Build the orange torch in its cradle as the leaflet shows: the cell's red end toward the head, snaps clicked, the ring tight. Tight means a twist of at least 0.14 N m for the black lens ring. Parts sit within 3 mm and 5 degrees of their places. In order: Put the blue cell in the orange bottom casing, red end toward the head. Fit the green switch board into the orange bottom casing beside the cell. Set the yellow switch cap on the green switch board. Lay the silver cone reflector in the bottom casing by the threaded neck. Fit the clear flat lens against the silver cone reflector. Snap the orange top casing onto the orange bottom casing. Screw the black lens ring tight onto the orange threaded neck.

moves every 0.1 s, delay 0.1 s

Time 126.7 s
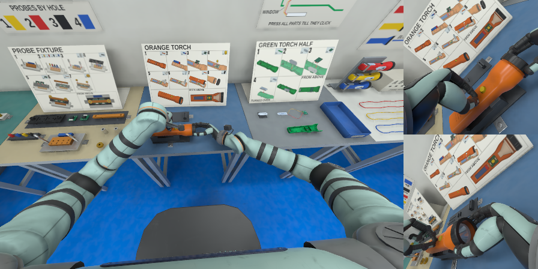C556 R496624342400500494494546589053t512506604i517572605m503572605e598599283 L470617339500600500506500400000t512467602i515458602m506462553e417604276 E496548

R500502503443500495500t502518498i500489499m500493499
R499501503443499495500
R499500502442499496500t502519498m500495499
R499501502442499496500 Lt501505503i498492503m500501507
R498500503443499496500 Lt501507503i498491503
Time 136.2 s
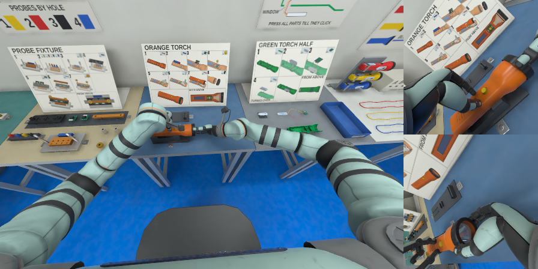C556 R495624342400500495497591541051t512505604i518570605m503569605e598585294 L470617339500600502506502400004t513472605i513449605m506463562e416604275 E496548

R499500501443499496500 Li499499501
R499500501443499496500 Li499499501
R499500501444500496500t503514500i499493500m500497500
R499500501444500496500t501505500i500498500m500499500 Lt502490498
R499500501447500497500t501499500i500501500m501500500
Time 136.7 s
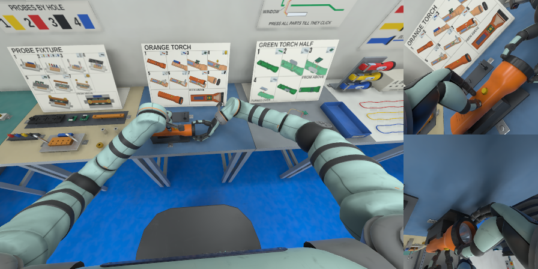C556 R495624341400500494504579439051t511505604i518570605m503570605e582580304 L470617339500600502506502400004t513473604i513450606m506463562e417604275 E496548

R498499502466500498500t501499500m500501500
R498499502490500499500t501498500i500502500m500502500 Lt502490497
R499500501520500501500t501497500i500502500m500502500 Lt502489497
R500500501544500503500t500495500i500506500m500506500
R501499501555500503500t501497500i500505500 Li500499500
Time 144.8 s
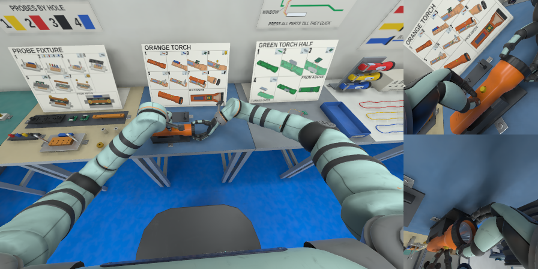C556 R495624342400500493503590457051t509507604i518571605m503571605e586579304 L470617339500600501506501400000t513469604i514456603m506463562e417604276 E496548

Li500499500
Lt501493499i499498501
Lt501494499i499497502
R499501502500500500500 Lt502495499i499495502
Li499494502
Lt501496499i498492502
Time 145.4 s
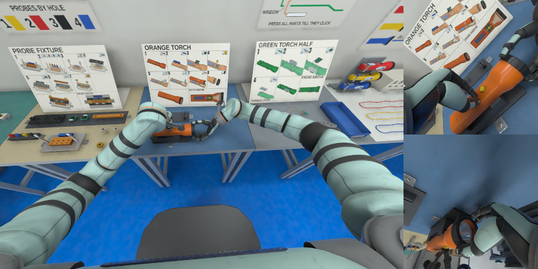C556 R495624342400500493502592460051t510507604i518572605m503571605e587580304 L470617339500600500506500400000t513469604i514457603m506463562e417604276 E496548

Lt502497500i498490503
Rt509513499i498492499m499496499 Li498489503
Rt503504500i499498500m500499500 Lt502498500i498488503
Rt500499500i500501500m500501500 Li497487503
Rt501499500i500501500m501502500 Lt501499500i497486503
Rt500498500i500502500m500502500 Li497484504
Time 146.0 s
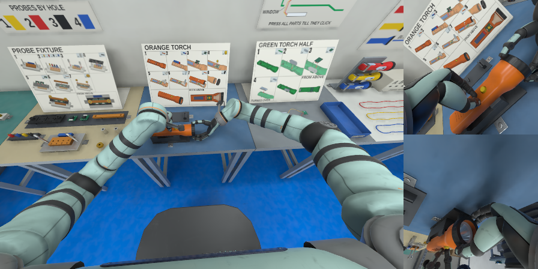C556 R495624342400500493502591459054t510506604i518573605m502573605e587580303 L470617339500600500506500400000t513470604i514456603m506463562e417604275 E496548

Rt500498500i500502500m500502500 Lt501499500i496483504
Rt501494500i500505500m500505500 Li496481504
R499500502t502496500m501504500 Li496480505
Ri500502500 Lt501500501i496478505
Li496477505
Rt501500500 Li495475504
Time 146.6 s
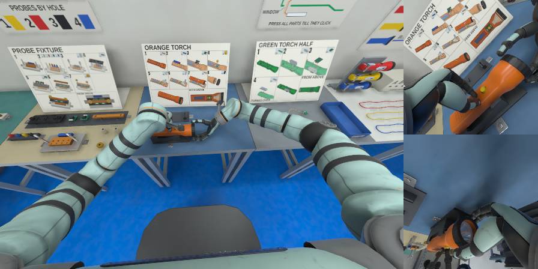C556 R495624342400500493502591459064t511501604i518578605m503578605e586579303 L470617339500600501506501400000t513471604i514457603m506463562e417604275 E496548

Lt501500500i495472503
Li495471503
Lt501501500i495470503
Li495469503
R501500502 L499510503t501505500i495466502
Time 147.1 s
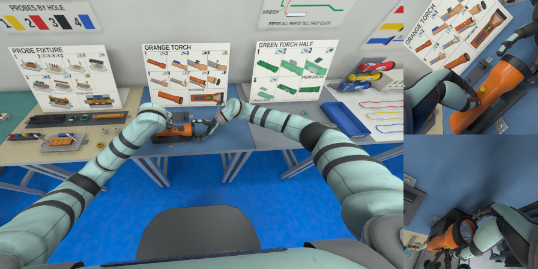C556 R495624342400500493502591459064t512501604i518578605m503578605e586579304 L470617339500600501506501400000t513470604i514456603m506463562e417604275 E496548

R509501503 L499503503t501512500i495459500
R517499505 L498494502t501514500i496458499
R523490504 L498483501i498478498
R527480500500500500500 L495471498t499504500i502514501
R527472497 L488468495t499498500i503525502
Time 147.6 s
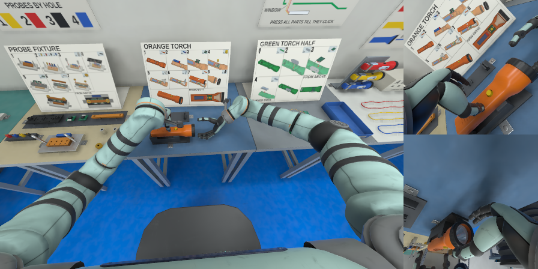C556 R504621341400500494503591458064t512501604i518578605m503578605e592577299 L470612338500600500506500400031t514483604i510416604m506463562e418603274 E496548

R524470498 L480469495i503522501
R518476500 L474472497
R511484501 L474476499
R505492500 L479482499t500499500i500502500
L487487498
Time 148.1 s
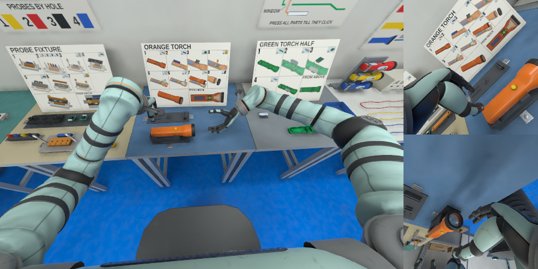C556 R514609342400500494503591458064t512501604i518578605m503578605e602570298 L458597337500600500506500400016t513480604i513441606m506463562e413598277 E496548

R500499499 L494493498
hold
hold
L500499499
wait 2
R500498497
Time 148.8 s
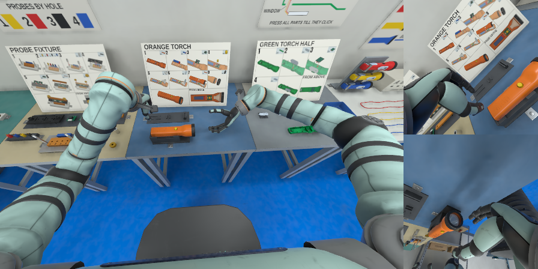C556 R514609342400500493503591458064t512501604i518578605m503578605e602569298 L455595337500600500506500400015t513480604i513442606m506463562e410596277 E496548

R500498496
hold
hold
hold
hold
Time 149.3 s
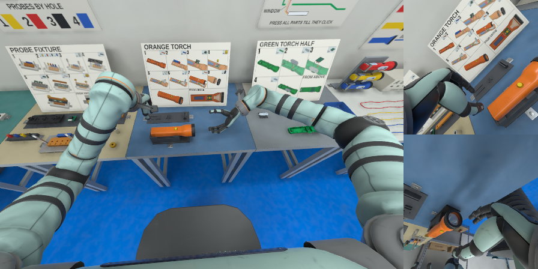C556 R514609342400500493503591458064t512501604i518578605m503578605e603569298 L455595337500600500506500400015t513480604i513442606m506463562e410596277 E496548

hold
hold
hold
hold
hold
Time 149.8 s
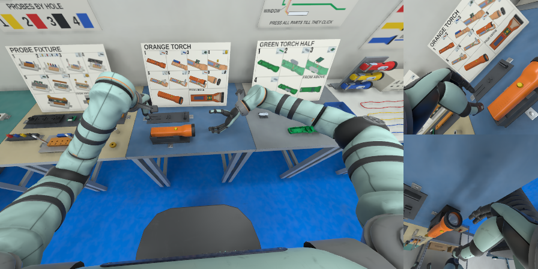C556 R514609342400500493503591458064t512501604i518578605m503578605e603569298 L455595337500600500506500400015t513480604i513442606m506463562e410596277 E496548

done
